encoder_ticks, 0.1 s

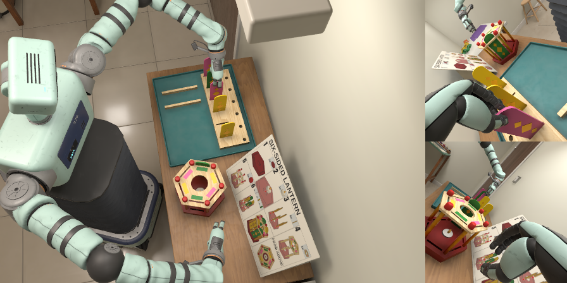R joints 103 45 -133 57 -135 -74 -89, 585 -161 200, -3 32 -95, 7 94 32, 25, tips 13 21 104, 18 58 105, 3 59 105. L joints 59 93 -72 92 150 -60 -56, 455 410 166, 0 4 -100, -41 91 4, 1, tips 13 -31 105, 20 -45 105, 5 -46 105. Torso joints 268. Base. Camera 601 -368 1439, -7 38 -92, 97 23 2
3217,2563,530,2699,512,1204,1032,25,13,21,104,18,58,105,3,59,105,2724,3105,1232,3090,3750,1364,1411,1,13,-31,105,20,-45,105,5,-46,105,268,0,0,2048

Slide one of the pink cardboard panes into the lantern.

3217,2564,530,2700,512,1204,1032,25,13,21,104,18,58,105,4,59,105,2725,3106,1233,3091,3751,1362,1412,0,14,-41,101,19,-42,104,5,-43,104,268,0,0,2048
